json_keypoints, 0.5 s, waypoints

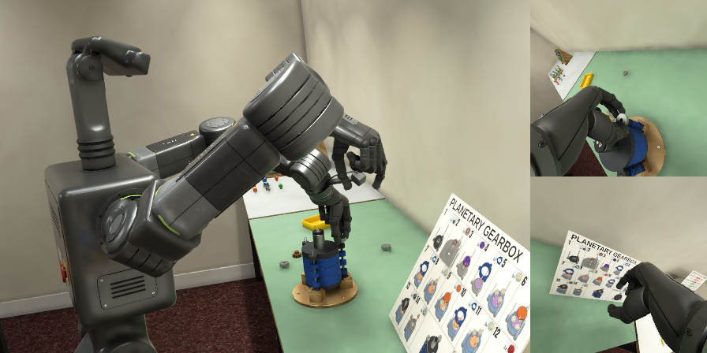R 416 -241 352, 0 0 -100, 70 -71 0, 21, tips 15 22 124, 15 72 126, 6 44 74, -10 40 66, -22 39 59. L 530 35 141, 0 0 -100, -78 -62 0, 21, tips 15 -27 124, 24 -63 125, 7 -62 125, -10 -40 66, -21 -39 60. Base. Camera -137 -1047 628, 40 88 -24, 89 -44 -12
{"right": {"points": [415.5, -241.0, 472.2, 401.0, -226.2, 352.2, 430.1, -255.7, 352.2], "thumb": [14.9, 21.6, 124.5], "index": [15.3, 72.4, 125.6], "middle": [5.9, 43.7, 73.7], "ring": [-9.8, 40.1, 65.7], "little": [-21.7, 39.4, 59.3]}, "left": {"points": [530.2, 35.4, 261.1, 514.0, 22.1, 141.1, 546.1, 47.7, 141.0], "thumb": [15.2, -26.5, 124.4], "index": [23.8, -62.7, 125.3], "middle": [6.6, -62.3, 125.2], "ring": [-10.1, -39.9, 66.2], "little": [-21.5, -38.7, 59.7]}, "base": [0.0, 0.0, 0.000]}

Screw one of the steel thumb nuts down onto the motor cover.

{"right": {"points": [415.1, -241.0, 472.2, 400.9, -226.3, 352.2, 429.9, -255.8, 352.3], "thumb": [15.0, 21.4, 124.5], "index": [15.1, 71.4, 125.6], "middle": [5.8, 43.9, 74.0], "ring": [-9.9, 40.1, 65.7], "little": [-21.4, 38.7, 58.6]}, "left": {"points": [531.1, 34.1, 261.2, 518.7, 35.0, 141.2, 542.6, 32.2, 141.1], "thumb": [16.2, -40.5, 121.4], "index": [22.5, -56.9, 123.3], "middle": [5.6, -57.5, 123.3], "ring": [-10.0, -39.8, 61.0], "little": [-20.0, -39.8, 54.5]}, "base": [-0.1, 0.0, 0.000]}
